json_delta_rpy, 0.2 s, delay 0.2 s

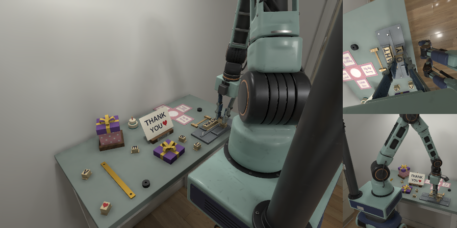R 300 -278 896, 10 0 -100, -100 0 -10, 23. Base. Camera -98 383 1358, 63 -58 -51, -69 -73 -3

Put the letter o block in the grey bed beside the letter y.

{"arm": {"position": {"x": 0.2, "y": -0.3, "z": -1.3}, "grip": 0.00}}
